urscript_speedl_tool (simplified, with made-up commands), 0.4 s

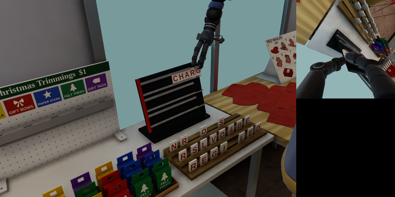R 224 378 1132, -36 86 -37, -30 -48 -83, 23, tips 0 -10 175, 15 9 176, -15 63 178. Camera 627, -4 43 90, 100 9 0

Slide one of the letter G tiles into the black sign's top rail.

speedl(in_tool([0.000, 0.000, 0.000, 0.00, 0.00, 0.00]), a=5)
rq_move(214)
set_thumb([0.000, -0.011, 0.009])
set_index([0.000, 0.036, 0.002])
set_middle([0.000, 0.000, 0.000])
